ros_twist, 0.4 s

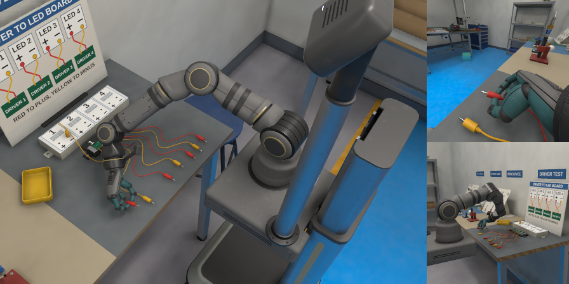R 338 317 26, -64 -8 -77, -13 99 0, 3, tips 15 27 90, 15 48 91, 6 36 57. Base. Camera -154 730 1117, 32 -54 -78, -81 -58 7

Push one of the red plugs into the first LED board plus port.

twist: {linear: {x: 0.085, y: 0.005, z: 0.102}, angular: {x: 0.09, y: -0.66, z: -0.21}}
gripper: {position: 0.000}
thumb: {thumb_x: 0.000, thumb_y: 0.000, thumb_z: 0.000}
index: {index_x: 0.000, index_y: 0.000, index_z: 0.000}
middle: {middle_x: 0.000, middle_y: 0.000, middle_z: 0.000}
cmd_vel: {linear: {x: 0.000, y: 0.000}, angular: {z: 0.000}}
